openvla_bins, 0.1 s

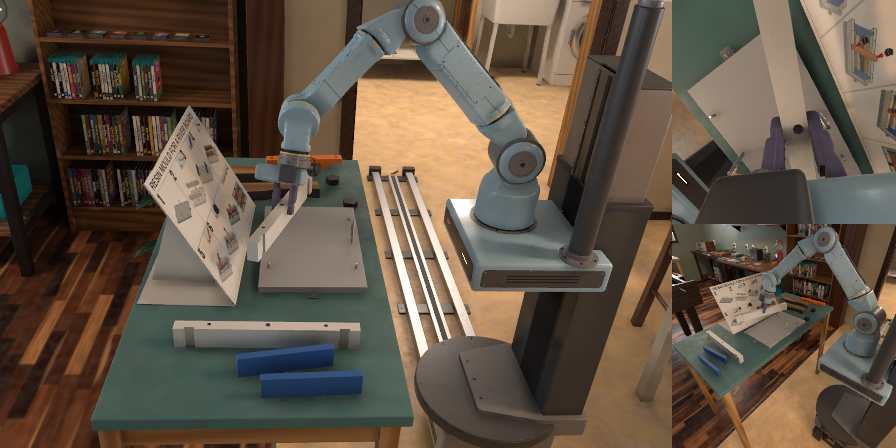R -102 -33 1317, -14 98 15, -96 -17 22, 23. Base. Camera 1555, 5 -87 -49

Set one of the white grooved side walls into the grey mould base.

119 123 138 128 115 121 39 128 128 128
